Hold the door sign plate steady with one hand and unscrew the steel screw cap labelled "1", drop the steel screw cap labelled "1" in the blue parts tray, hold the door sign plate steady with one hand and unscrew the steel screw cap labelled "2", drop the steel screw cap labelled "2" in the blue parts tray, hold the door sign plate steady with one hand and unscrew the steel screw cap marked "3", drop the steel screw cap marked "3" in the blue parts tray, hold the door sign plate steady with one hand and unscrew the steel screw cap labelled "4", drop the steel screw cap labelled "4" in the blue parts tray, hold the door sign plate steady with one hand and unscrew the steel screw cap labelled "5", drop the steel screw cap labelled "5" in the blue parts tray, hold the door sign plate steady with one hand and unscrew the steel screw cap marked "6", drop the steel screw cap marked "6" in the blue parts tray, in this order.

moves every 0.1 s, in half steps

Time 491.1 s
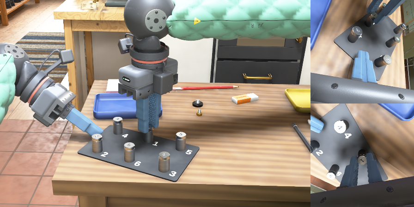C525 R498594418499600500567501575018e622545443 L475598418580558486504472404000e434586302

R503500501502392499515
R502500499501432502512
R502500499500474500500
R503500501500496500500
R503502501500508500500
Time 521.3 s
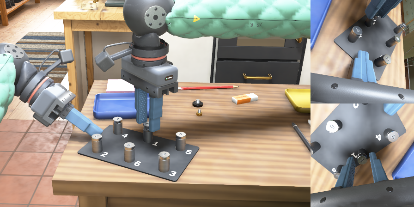C525 R498592418499600500438500579030e622547443 L475598418580559487504472404000e434585302

hold
hold
R503502501500500500471
hold
hold
hold
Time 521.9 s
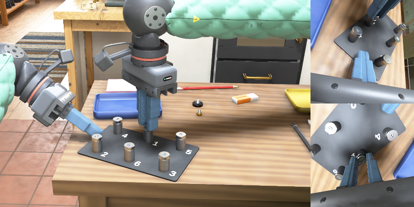C525 R498592418499600500440500580018e621547443 L475598418580559487504472404000e434585302

R503500501500492500500
R503500501500456500500
R503500501500414500500
R503500501501394502500e496494500
R503500501501388502500
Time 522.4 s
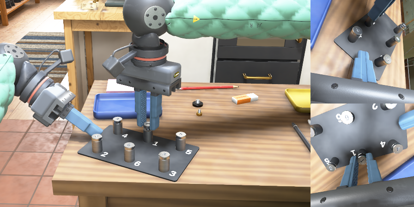C525 R498592418499600500408499540018e622547443 L475598418580558487504472404000e434585302

R503500501500390500500
R503500501500388500500
R503500501501388502500e496496500
R503500501501390502500
R503500501503388501500
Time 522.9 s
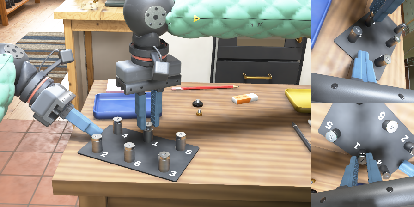C525 R498592418500600500417499444018e622546443 L475598418580559487504472404000e434585302

R502500499501390502500e496496500
R502500499501388502500
R502500499500390500500
R502500499500388500500e491494500
R502500499500390500500
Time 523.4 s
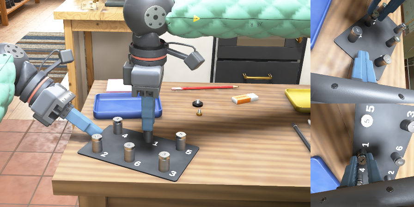C525 R498592418500600500491500400018e622546443 L474598418580559486504472404000e434585302

R502500499501388502500
R502500499501388502500
R502500499501386502500e496496500
R502500499500388500500
R502500499500392500500
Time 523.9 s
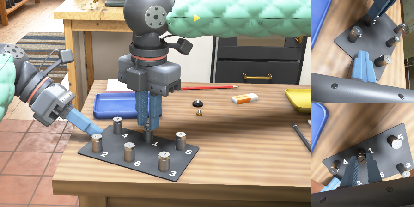C525 R498592418499600500585500448018e622545443 L474598418580558486504472404000e434585302

R502500499501388502500
R502500499501388502500e498494501
R502500499500388500500
R502500499500390500500
R502500499501388502500
